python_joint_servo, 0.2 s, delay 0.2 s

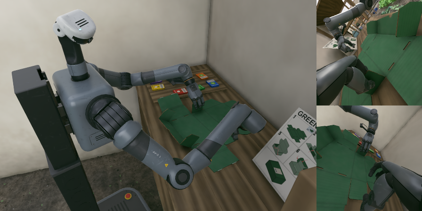R joints 24 34 2 91 74 -84 -49, 609 -273 891, 9 18 -98, 46 86 20, 33, tips 17 13 110, 27 80 112, 6 44 75, -13 40 67. L joints 49 23 -34 75 78 -75 -72, 638 10 867, 23 -11 -97, 27 96 -4, 0, tips 18 -36 124, 24 -51 125, 6 -51 123, -13 -52 120. Torso joints 635. Base. Camera -70 -776 1613, 41 71 -57, 84 -53 -6
right.servo_j([0.415, 0.596, 0.040, 1.586, 1.287, -1.468, -0.852])
right.gripper.move(0.033)
right.move_thumb(0.017, 0.013, 0.110)
right.move_index(0.027, 0.080, 0.112)
right.move_middle(0.006, 0.044, 0.075)
right.move_ring(-0.013, 0.040, 0.067)
left.servo_j([0.859, 0.402, -0.592, 1.304, 1.355, -1.317, -1.261])
left.gripper.move(0.000)
left.move_thumb(0.018, -0.036, 0.124)
left.move_index(0.024, -0.051, 0.125)
left.move_middle(0.006, -0.051, 0.123)
left.move_ring(-0.013, -0.052, 0.120)
torso.move(0.635)
base.move(0.000, 0.000, 0.000)

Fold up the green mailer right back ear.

right.move_thumb(0.018, 0.013, 0.110)
right.move_ring(-0.013, 0.040, 0.066)
left.servo_j([0.860, 0.401, -0.592, 1.302, 1.356, -1.318, -1.264])
left.gripper.move(0.004)
left.move_thumb(0.018, -0.033, 0.124)
left.move_index(0.024, -0.055, 0.125)
left.move_middle(0.006, -0.054, 0.124)
left.move_ring(-0.013, -0.055, 0.120)
